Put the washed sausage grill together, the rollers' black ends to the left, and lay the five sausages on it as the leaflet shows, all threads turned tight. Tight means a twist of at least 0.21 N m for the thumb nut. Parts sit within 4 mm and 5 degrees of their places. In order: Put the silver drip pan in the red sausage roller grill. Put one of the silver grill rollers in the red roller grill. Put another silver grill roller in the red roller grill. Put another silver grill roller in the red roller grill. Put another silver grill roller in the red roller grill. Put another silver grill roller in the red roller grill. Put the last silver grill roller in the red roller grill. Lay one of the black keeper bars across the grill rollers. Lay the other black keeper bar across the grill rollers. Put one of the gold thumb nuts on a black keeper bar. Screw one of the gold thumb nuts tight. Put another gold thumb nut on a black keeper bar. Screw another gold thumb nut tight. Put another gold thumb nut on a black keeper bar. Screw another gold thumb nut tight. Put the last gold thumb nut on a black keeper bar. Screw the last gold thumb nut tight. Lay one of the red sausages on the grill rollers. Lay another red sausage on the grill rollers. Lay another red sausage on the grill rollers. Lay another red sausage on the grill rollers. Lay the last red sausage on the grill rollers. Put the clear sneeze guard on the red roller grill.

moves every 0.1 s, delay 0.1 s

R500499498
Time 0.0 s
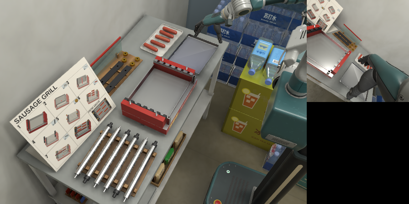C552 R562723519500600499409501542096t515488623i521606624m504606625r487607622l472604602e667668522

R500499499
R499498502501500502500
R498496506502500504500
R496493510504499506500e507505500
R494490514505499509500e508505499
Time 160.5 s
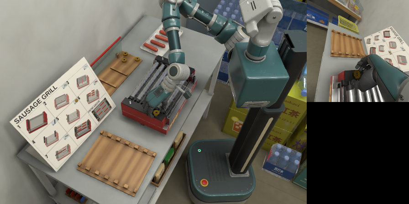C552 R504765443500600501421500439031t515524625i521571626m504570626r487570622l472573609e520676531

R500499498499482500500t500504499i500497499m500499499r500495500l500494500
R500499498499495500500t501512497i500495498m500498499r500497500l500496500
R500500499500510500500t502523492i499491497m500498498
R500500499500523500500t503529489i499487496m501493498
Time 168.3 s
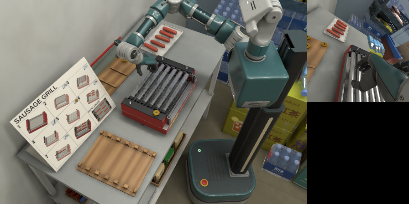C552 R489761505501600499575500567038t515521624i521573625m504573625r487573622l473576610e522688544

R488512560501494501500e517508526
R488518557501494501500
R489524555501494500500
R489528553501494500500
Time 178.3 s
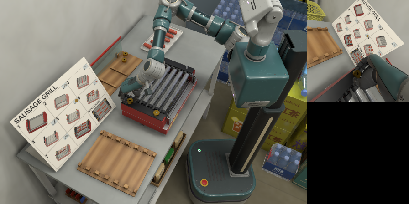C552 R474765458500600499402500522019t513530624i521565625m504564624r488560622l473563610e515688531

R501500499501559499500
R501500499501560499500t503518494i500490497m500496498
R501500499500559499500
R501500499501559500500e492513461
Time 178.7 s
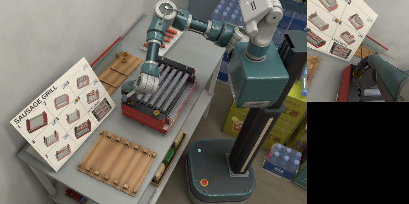C552 R474764458500600500449500586019t513530624i521565625m504564624r488560622l473563610e510691512

R501500500500559499500e495505461
R501500500500559499500e497504467
R501499500500559500500
R501499500500559500500e498511482
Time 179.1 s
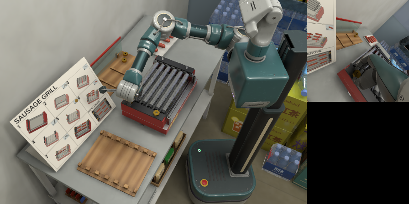C552 R473765458500600500518500598019t514530624i522565625m504564624r488560622l473563610e509692502

R502499500500559500500
R502499500500558500500
R502499501500558500500t504517495i499489497e498513511
R502499501500558500500
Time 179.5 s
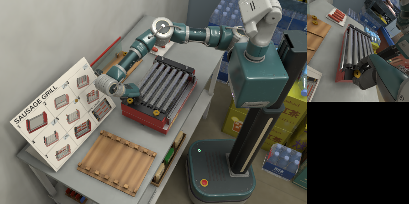C552 R473765459500600500584499554019t514530624i522565625m504564624r488560622l473563610e508697498

R502499501499559500500
R502499501499559501500
R502499501500559501500
R502499501500559500500
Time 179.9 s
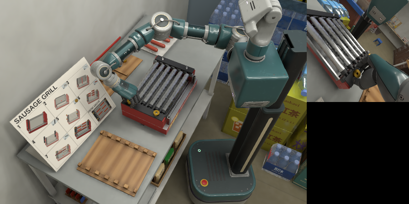C552 R473764459500600501597500475019t514530624i521565625m504564624r488560622l473563610e508700510

R502499501499559500500
R503499500499558501500
R503499500499551501500
R503499499499540501500
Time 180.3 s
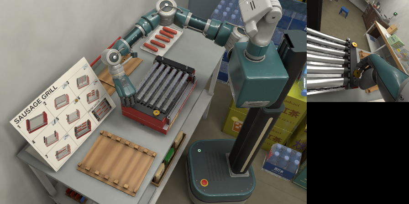C552 R474764459501600501542500409019t514531624i521565625m504564624r488560622l473563610e516695535

R502499499499524501500
hold
hold
R502499499500488501500t503515495m501496499
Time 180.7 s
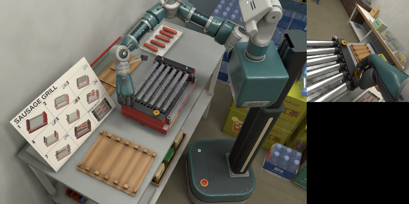C552 R474765459501600500521499402019t514531624i521565625m504564624r488560622l473563610e518693540

R502499499501475501500t501507499i500495499m500498500
R502499499501460501500t499500500i500500499m500500499
R502499499501449500500t500499500i500501500m500501500r500501500l500501500
R502499499500442500500t500499500i500502500m500502500r500502500l500502500
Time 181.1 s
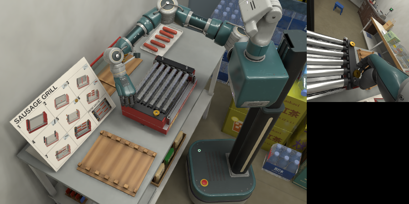C552 R474764459500600500557500418021t514529625i521566625m503565624r488560622l473563610e515696534

R502499498500441500500t500498499i500502500m500502500r500503500l500504500
R501499498501441500500t500497500i500504500m500504500r500505500l500505500e489504444
R501499498501441500500t500492499i500505500m500507500r500509500l501510500
R501498498501441500500t500492500m500505501r500509500l500509500
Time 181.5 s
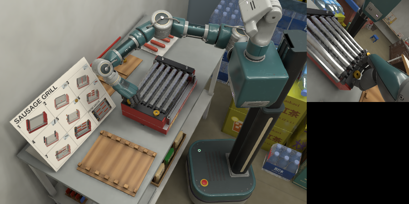C552 R474764459500600499599500486028t514526624i521570625m503568624r488565622l473568610e508701514

R501499499501441501500t500495500r500507500
R501499500501441501500t501499501
R501499500501441501500t501501500
R501499499501441501500e503482492
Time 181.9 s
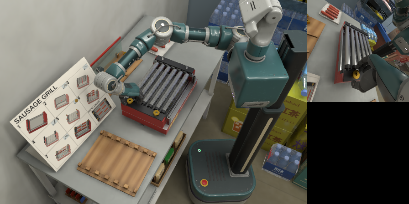C552 R474764459501600499571500570038t515520625i521573625m503572625r487573622l473576610e508697500

R501499499501441501500t500501500
R501499499501441501500
R500500500500441501500
R500500499500441501500
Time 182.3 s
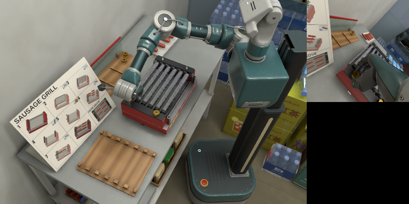C552 R474764459500600500507500600037t515521625i521573625m503572625r487573622l473576610e509691501

R501499500500442500500e508480527
R501499499501442500500
R501499499500442500500
R501500499500442500500
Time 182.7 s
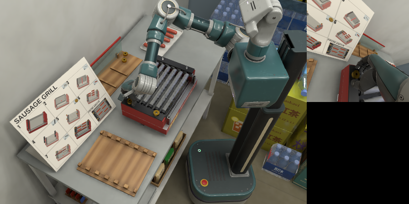C552 R474764459501600500425500566037t515521625i521573625m503572625r487573622l473576610e513682516

R501499500500442500500
R501499500500441500500e518500550
R501499499499442500500
R501500499499447500500
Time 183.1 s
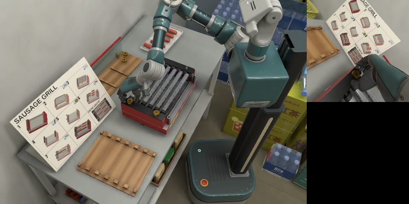C552 R474764459501600501400501490037t515521625i521573625m503572625r487573622l473576610e520682535

R500500500499452500500e515501529
R500500500499458500500t500506500i500495500m501495500r500494500l500497500
R499498499499464500500t500511500i500489500m501489500r500489500l500491500e507508517
R500500499499474500500t500503500i500498500m500499500r500494500l500493500
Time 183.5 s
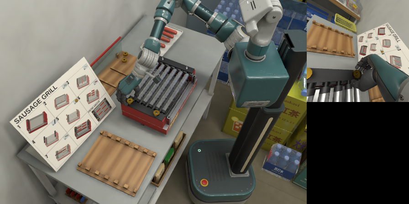C552 R474764459501600501420501439032t515524625i521570626m504570625r487570622l472574610e524681543

R499500500499487500500t501509498i499495499m500498499r500495500l500492499
R500500500500501500500t501516495i499492497m500497498r500496500l500494499
R501499499500515500500t502521493i499488497m500493498
R502499498500529500500t501519494e495503493
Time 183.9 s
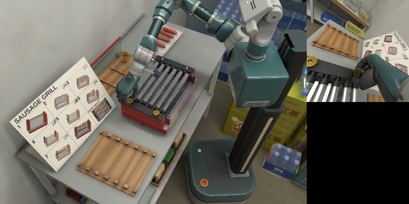C552 R474764459501600500426501432019t515531624i521566625m504564624r487562622l472563609e524684545

R501499498500541500500e490517494
R500499499500550501500t503517495i500488497e484520485
R500499499500555501500t504517495
R500499499501558500500
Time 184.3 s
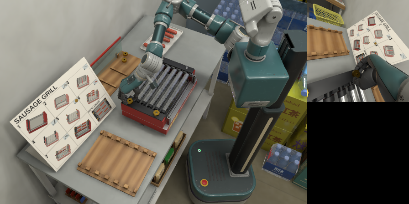C552 R474764459501600499401500489019t514531624i522566625m504563624r487561622l472563609e519689539

R500499499501560500500
R500499499501560500500e482496447
R500499499501560500500t505518494
R501499500501560500500e488504452
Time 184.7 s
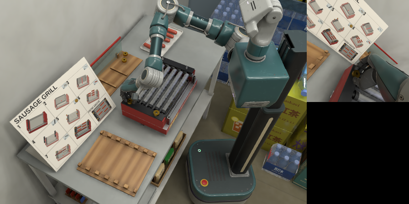C552 R474764459500600499418501557019t513531624i522565625m504563624r487561622l472563609e513689524

R501499500501560500500
R501499500501560500500e493509461
R501499500501560499500e496507465
R501499500500560499500e498503469
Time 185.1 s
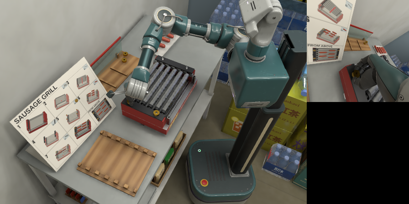C552 R474764458500600500486500599019t514531624i522565625m504563624r487561622l472563609e509691507

R501499501500560500500
R502499501500560500500
R502499501500560499500e497519497
R502499501500560499500
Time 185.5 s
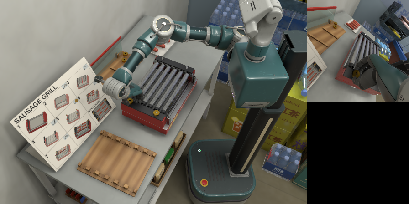C552 R474764458499600500563500577019t515530624i522565625m504563624r487561622l472563609e508695499

R502499501500560499500t505518494i498489496
R502499501499559500500
R503499501499559500500e502503536
R503499501499560500500
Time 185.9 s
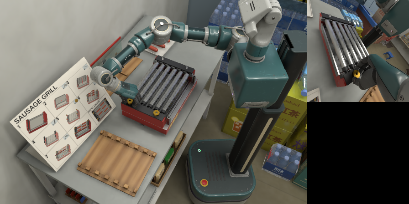C552 R473764459500600501600500507019t515530624i521565625m504563624r487561622l472563609e507700504

R502499501499560499500
R502499501499560499500
R502499500499560500500
R502499500499557500500
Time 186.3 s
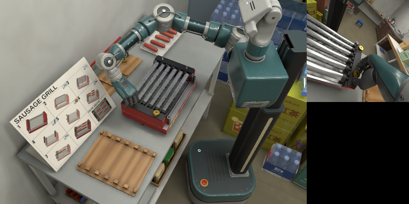C552 R473764459500600501573501431019t515531624i521566625m504563624r487561622l472563609e511699524

R502498500499547500500
R502498499499535500500
R502499499499519500500
hold
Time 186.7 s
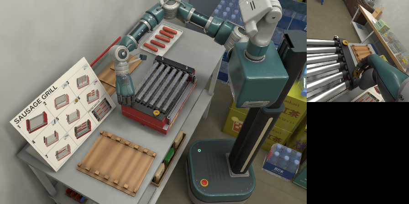C552 R474764459500600501522501402019t515531624i521566625m504564624r487561622l472563609e518693539

hold
R502498499500499500500t505516495
R502499499500489500500t502508498i500494499m500499500
R502499499500476500500t500499500i500501500m500501500
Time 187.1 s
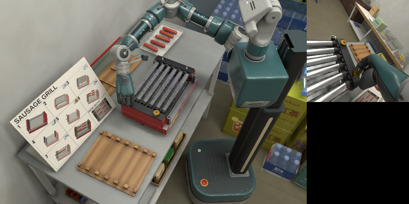C552 R474764459500600500521500402019t515531624i521566625m504564624r487561622l472563609e519693540

R502499498500460500500r500501500l500501500
R502500498501448500500t500498500i500501500m500502500r500502500l500502500
R502500498501442500500t500498500i500501500m500502500r500503500l500503500
R502500499501441500500t499497500i500503500m500503500r500504500l500504500
